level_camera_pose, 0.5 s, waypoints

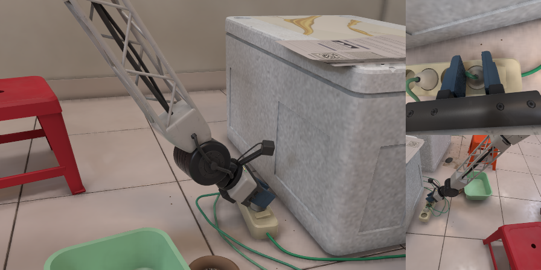R 145 474 773, 74 61 27, 27 9 -96, 25. Camera 548, 1 39 92, 100 -2 0
R536619443574561527527509404025

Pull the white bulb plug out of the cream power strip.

R536619444576561523527503404001
